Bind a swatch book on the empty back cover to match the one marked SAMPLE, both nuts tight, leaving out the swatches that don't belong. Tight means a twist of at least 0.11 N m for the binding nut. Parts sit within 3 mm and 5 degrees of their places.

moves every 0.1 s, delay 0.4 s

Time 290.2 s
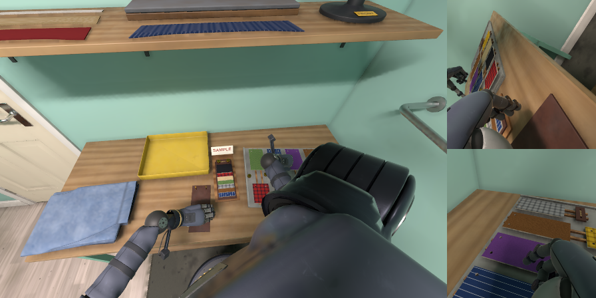C552 R568679374500583555600500500061t515495624i516598625m506543574r490540566l478539560e561627270 L469687304501591542400503497096t515512623i521394624m504394625r487393622l472396602e415621216 E458552

hold
hold
Lt500496501i500504501m500504500r500504500l500503502
Lt500489501i500511501m500512500r500512500l500509504
Lt500493502i500504501m500504500r500507500l500505503
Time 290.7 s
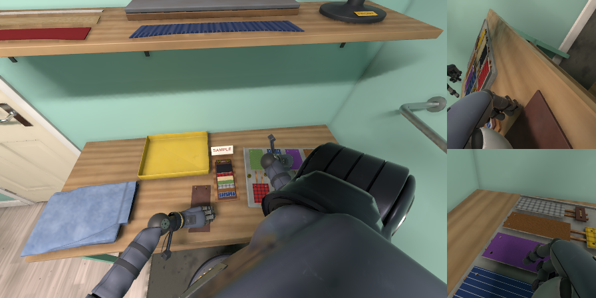C552 R568679374500583555600500500061t515495624i516598625m506543574r490540566l478539560e561627270 L469693304501591542400503497096t515512623i521394624m504394625r487393622l472396602e418622217 E458552

Lt500490502i500504501m500503500r500506500l500505502
L500501500500499500500t501490502i500504501m500501500
L501500500501497500500m500502500
L503501500501495500500i500505501r500502500
L504501501500492499500t501495501
L506501501500489500500
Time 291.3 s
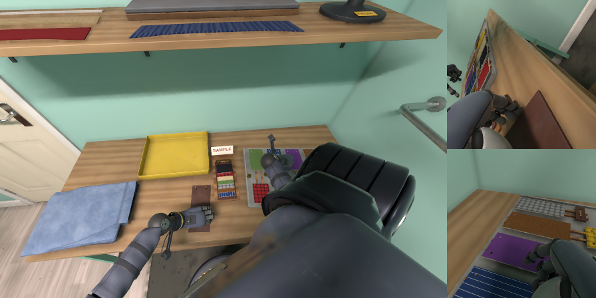C552 R568679374500583555600500500061t515495624i516598625m506543574r490540566l478539560e561627270 L469693304501591542400503497089t515505625i521400626m504401625r488402622l472402606e418622217 E458552

L507500501500486500500t503496501i499505501l500500501
L506500501500485500500t504495501
L506501501500486500500
L506501501500487500500
L505501501500489500500t505495501
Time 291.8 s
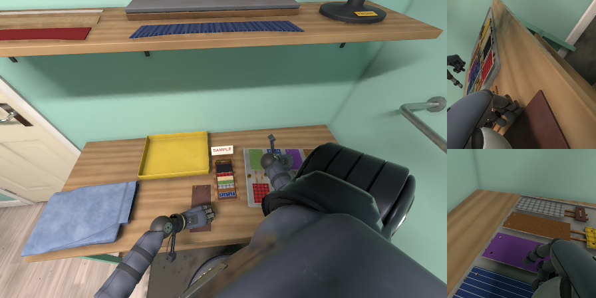C552 R568679374500583555600500500061t515495624i516598625m506543574r490540566l478539560e561627270 L470693305496590542401503485086t513503625i522401626m504403625r488406622l472405606e420623215 E458552

L503501501500492500500t504496501i499503500
Lt502499500i500501500
Lt500501500i500499500m500499500r500499500l500499500
L500501500500499500500t500502500i500500501m500497500r500497500l500498499
Lt501503500i500500501m500496500r500496500l500497499
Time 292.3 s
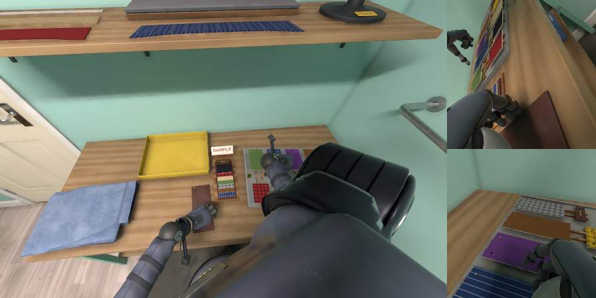C552 R568679374500583555600500500061t515495624i516598625m506543574r490540566l478539560e561627270 L473693305487591540407503463086t512503625i522401626m504403625r488406622l472405607e427627209 E458552

Lt501503499i500496499m500495500r500495500l500496498
Lt502504499i500494498m500494500r500493500l500492496
Lt502504499i500494498r500493500l500492495
Lt502504499i500494498r500494500l500495497
Li500498499
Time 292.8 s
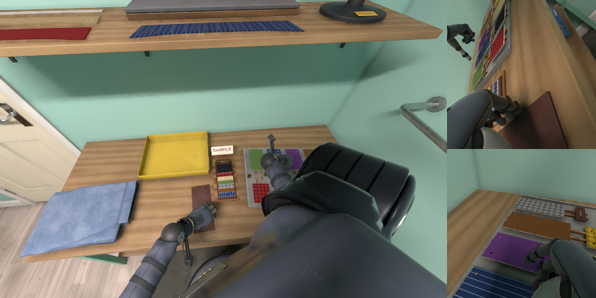C552 R568679374500583555600500500061t515495624i516598625m506543574r490540566l478539560e561627270 L473693305485591540409503459092t512506624i522400626m504400625r488403622l472404607e429628208 E458552

Lt501501500
hold
Lt501500500l500498499
hold
hold
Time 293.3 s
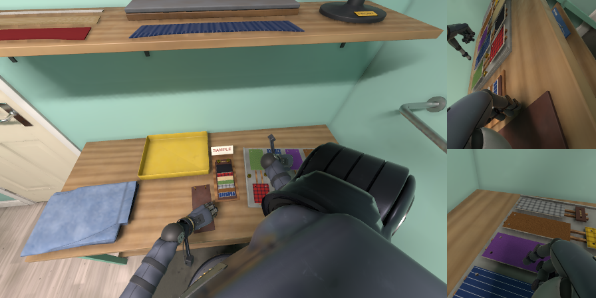C552 R568679374500583555600500500061t515495624i516598625m506543574r490540566l478539560e561627270 L473693305485591540409503459096t514512623i521393624m504394625r487393622l472397603e429628208 E458552

hold
hold
hold
hold
hold
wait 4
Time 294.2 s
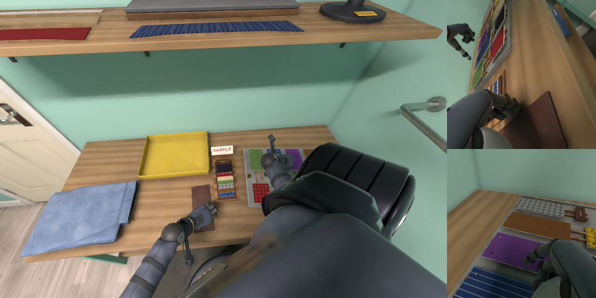C552 R568679374500583555600500500061t515495624i516598625m506543574r490540566l478539560e561627270 L473693305485591540409503459096t515512623i521394624m504394625r487393622l472395602e429628208 E458552

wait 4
L500499500
L500494500
L500488500
L500479500
L500473500
L500476500
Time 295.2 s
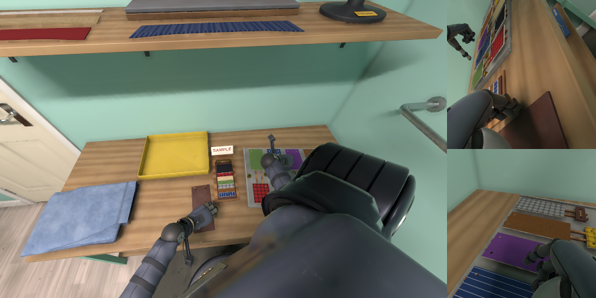C552 R568679374500583555600500500061t515495624i516598625m506543574r490540566l478539560e561627270 L473693305485591540409503459096t515512623i521394624m504394625r487393622l472395602e429628208 E458552

L500484500
L500492500
hold
hold
hold
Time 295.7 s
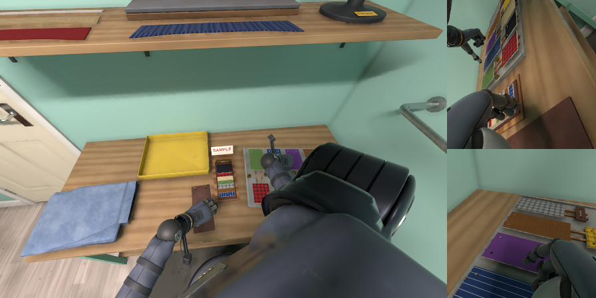C552 R568679374500583555600500500061t515495624i516598625m506543574r490540566l478539560e561627270 L473682305485591540409503459096t515512623i521394624m504394625r487393622l472395602e427627206 E458552

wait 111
L500501500498501500500
L500503500496503499500
L499506500493506498500
L499509500489508498500
L499509501487510497500
L500509502487510497500
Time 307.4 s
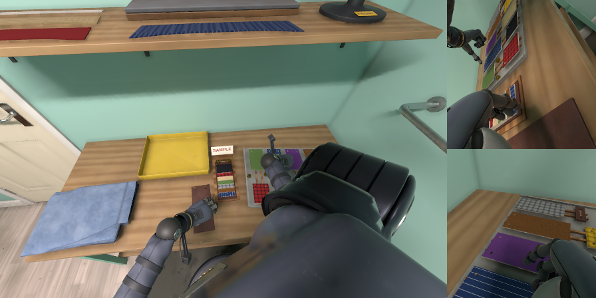C552 R568679374500583555600500500061t515495624i516598625m506543574r490540566l478539560e561627270 L473681305486591538408502460096t515512623i521394624m504394625r487393622l472395602e427627207 E458552

L499509501487510497500
L499509501489509497500
L500509500492506498500
L500511500496503499500
L500513499
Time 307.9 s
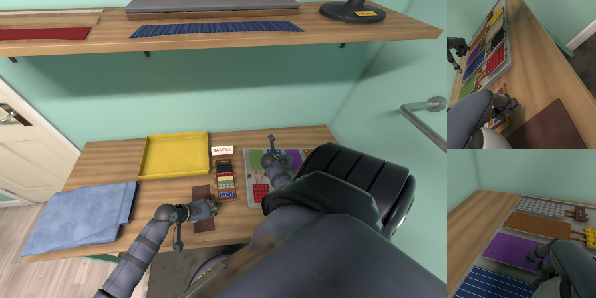C552 R568679374500583555600500500061t515495624i516598625m506543574r490540566l478539560e561627270 L473686305495598520403500475096t515512623i521394624m504394625r487393622l472395602e423623219 E458552

L500512500
L500507500500500500500
hold
hold
L500500499t500491502i500508502m500504500r500504500l500503502
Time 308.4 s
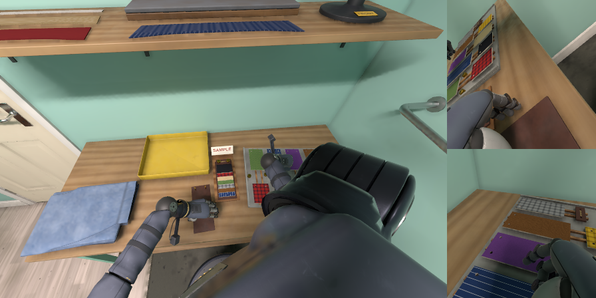C552 R568679374500583555600500500061t515495624i516598625m506543574r490540566l478539560e561627270 L473692304499599511401501483096t515512623i521394624m504394625r487393622l472395602e426621227 E458552

Li500510502m500512500r500512500l500509505
Lt500492501m500512500
Lt500497500i500505500m500505500r500504500l500504502
Lt500496501i499501500m500499500r500503500l500503501
Lt500491502i499503501m500499500
hold
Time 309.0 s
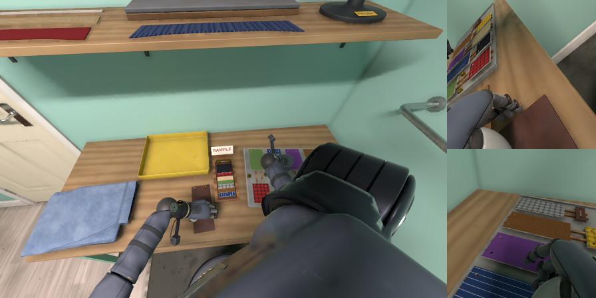C552 R568679374500583555600500500061t515495624i516598625m506543574r490540566l478539560e561627270 L473693304499599511401500483091t515506625i521401625m504399625r488399622l472399604e427621227 E458552

Li500505501m500503500r500502500l500499500
Lr500502500
hold
hold
L500501501500498500500
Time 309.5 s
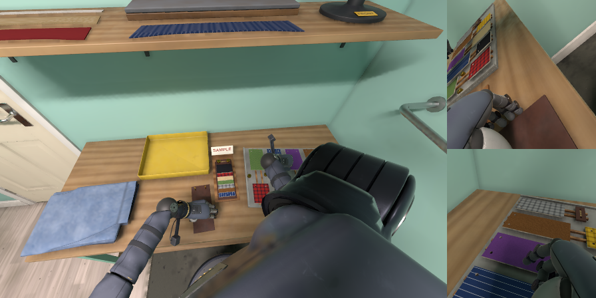C552 R568679374500583555600500500061t515495624i516598625m506543574r490540566l478539560e561627270 L473693304499599511401500483087t515504625i521402626m504402625r488406622l473409608e426621227 E458552

L499500501500496500500
L499500501500492500500
L499501501500489500500
L499501502500488500500t503493501
L499501502500488500500
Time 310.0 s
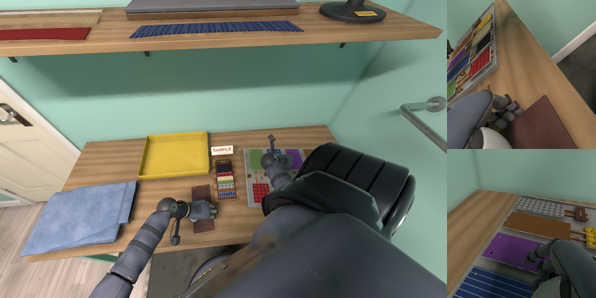C552 R568679374500583555600500500061t515495624i516598625m506543574r490540566l478539560e561627270 L473693305498599511402500482087t515504625i521403626m504403625r488408622l473407608e427621227 E458552

L499502501500490500500
L499502501500493500500t506494501
Lt503494501
hold
hold
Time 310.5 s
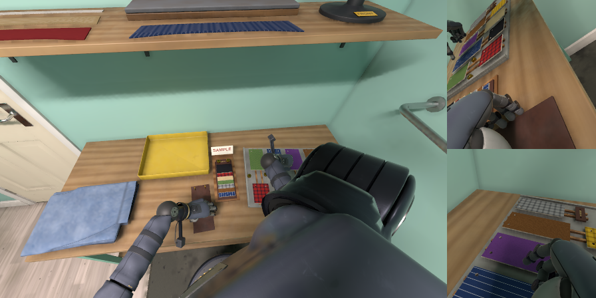C552 R568679375500583555600500500061t515495624i516598625m506543574r490540566l478539560e561627270 L473693305497599510406501465084t513503625i522403626m505403625r488408622l473407608e427623223 E458552

R500507502500501500500 L499502499t503496501i499502500m499501500r500499500l500499500
R500514504 L499500500t503501500i499497500m499497500r500493500l499495498
R499521505 L499492500t503508499i499493499m499493500r500491500l500492496
R500524504 L498482500t503510498i500492498m500492500r500488500l500492496
R500521502500501500500 L495467498i500494499m500494500l500493496
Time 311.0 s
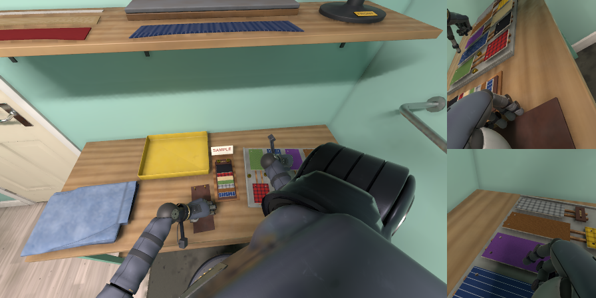C552 R568679375500583555600500500061t515495624i516598625m506543574r490540566l478539560e561627270 L473692306496599510408501460084t512502625i522404626m505403625r488408622l473407608e427624222 E458552

R500515500t500505500i500494500 L490457496500499499500r500495500
R499508500t500511500i500493500 L480459492501496497500l499496498
R500502499t500506500i500493500 L470468488503492495500
R500494499t499507500i499494500 L460477483504489493500
R499485498t499508501i500490501e507499496 L453482481505488491500
